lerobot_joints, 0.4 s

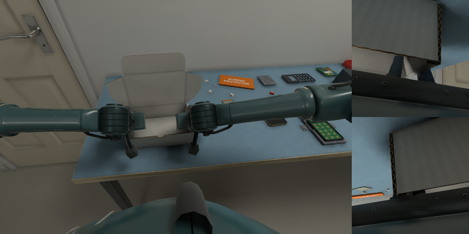R joints 87 21 -109 106 -141 67 -89, 510 -14 24, 63 13 -77, -20 98 0, 9. L joints 75 47 -96 124 -149 84 -85, 474 185 36, 63 14 -77, -20 98 1, 25. Torso joints 331. Base. Head 4 46. Camera 109 6 460, 69 5 -72, 7 -100 0
{"right_j1.pos": 86.5, "right_j2.pos": 21.1, "right_j3.pos": -108.9, "right_j4.pos": 106.1, "right_j5.pos": -141.5, "right_j6.pos": 66.7, "right_j7.pos": -88.5, "right_grip.pos": 8, "left_j1.pos": 74.8, "left_j2.pos": 47.4, "left_j3.pos": -96.0, "left_j4.pos": 123.9, "left_j5.pos": -148.5, "left_j6.pos": 84.0, "left_j7.pos": -85.4, "left_grip.pos": 23, "t1.pos": 330.5, "forward.pos": 0.0, "left.pos": 0.0, "turn_left.pos": 0.0, "pan.pos": 4.1, "tilt.pos": 46.0}

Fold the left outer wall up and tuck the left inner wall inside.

{"right_j1.pos": 86.1, "right_j2.pos": 21.1, "right_j3.pos": -109.2, "right_j4.pos": 106.3, "right_j5.pos": -143.2, "right_j6.pos": 67.0, "right_j7.pos": -87.4, "right_grip.pos": 6, "left_j1.pos": 75.1, "left_j2.pos": 48.8, "left_j3.pos": -95.8, "left_j4.pos": 124.4, "left_j5.pos": -147.9, "left_j6.pos": 83.4, "left_j7.pos": -86.4, "left_grip.pos": 11, "t1.pos": 330.4, "forward.pos": 0.0, "left.pos": 0.0, "turn_left.pos": 0.0, "pan.pos": 4.1, "tilt.pos": 45.9}
